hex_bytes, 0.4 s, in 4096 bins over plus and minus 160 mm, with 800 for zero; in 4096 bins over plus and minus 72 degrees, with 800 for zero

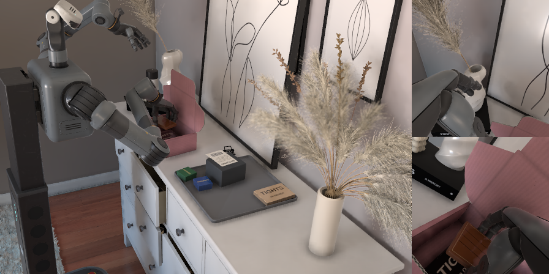R -172 863 1865, 0 100 1, 68 -1 73, 62, tips 17 9 124, 27 87 125, 6 88 124, -16 88 121. L -277 556 2004, 59 78 -22, -29 -5 -95, 96, tips 17 13 122, 29 -106 123, 6 -107 125, -18 -107 121. Base. Camera 1922, 1 45 89, 100 -3 0

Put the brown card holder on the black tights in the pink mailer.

8017F9A808008008008168008008008008008008008008008008008008017FF7FF800800800000800800800800800800800800800800800800800800800
